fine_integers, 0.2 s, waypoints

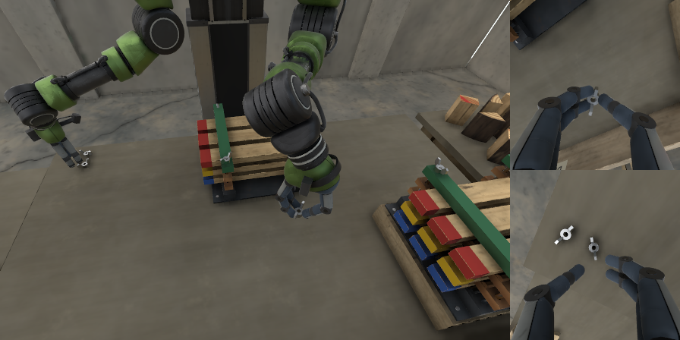R 134 -532 56, 0 1 -100, 78 62 0, 30, tips 0 -24 146, 12 23 147, -12 23 146. L 523 65 204, 0 0 -100, 57 82 0, 7, tips 0 13 145, 12 -11 147, -12 -12 146. Base. Camera 770 -85 629, -64 14 -75, 19 98 3
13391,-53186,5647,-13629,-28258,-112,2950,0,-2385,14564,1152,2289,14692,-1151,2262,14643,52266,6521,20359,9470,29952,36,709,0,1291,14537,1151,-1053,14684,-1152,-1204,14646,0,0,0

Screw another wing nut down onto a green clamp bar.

12343,-52082,4234,-12722,-28660,-117,2947,0,-2377,14568,1152,2274,14616,-1151,2254,14649,52261,6517,20361,9469,29953,32,0,0,321,14171,1152,-220,14404,-1152,-327,14279,0,-2,2
